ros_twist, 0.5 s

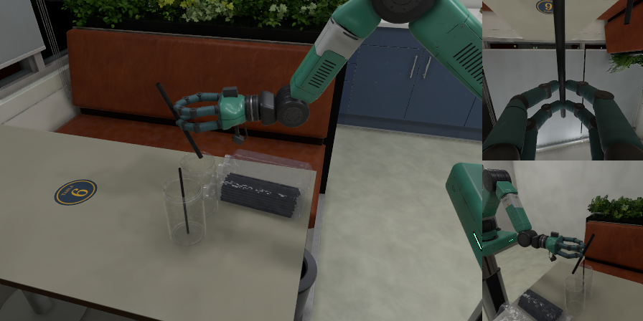R 774 -67 313, 99 12 -11, -12 99 -1, 6, tips 18 -12 146, 18 11 146, -18 7 145, -18 -7 145. Camera 500 623 692, 16 -80 -58, -98 -19 -1

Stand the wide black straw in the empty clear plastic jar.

twist: {linear: {x: 0.003, y: -0.029, z: 0.000}, angular: {x: 0.02, y: -0.09, z: 0.00}}
gripper: {position: 0.000}
thumb: {thumb_x: 0.000, thumb_y: 0.000, thumb_z: 0.000}
index: {index_x: 0.000, index_y: 0.000, index_z: 0.000}
middle: {middle_x: 0.000, middle_y: 0.000, middle_z: 0.000}
ring: {ring_x: 0.000, ring_y: 0.000, ring_z: 0.000}
